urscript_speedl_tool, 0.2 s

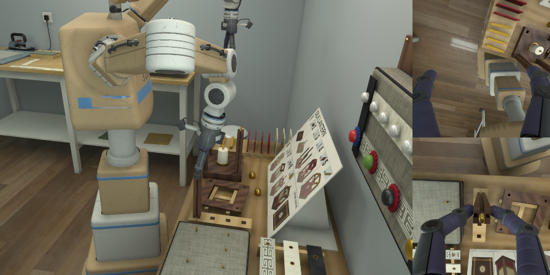R -5 484 790, -20 98 4, 17 0 99, 19, tips 0 -18 146, 0 18 147. L 101 288 1370, 0 100 0, 15 0 -99, 126, tips 0 75 146, 0 -74 147. Base. Camera 668, 1 43 90, 100 -3 0

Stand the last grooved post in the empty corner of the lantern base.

speedl(in_tool([-0.002, -0.001, -0.001, 0.00, 0.00, 0.00]), a=5) # right
rq_move(247) # right
set_thumb([0.000, 0.012, -0.011]) # right
set_index([0.000, -0.031, -0.016]) # right
speedl(in_tool([0.000, 0.000, 0.000, 0.00, 0.00, 0.00]), a=5) # left
rq_move(0) # left
set_thumb([0.000, 0.000, 0.000]) # left
set_index([0.000, 0.000, 0.000]) # left
set_base([0.000, 0.000, 0.00])
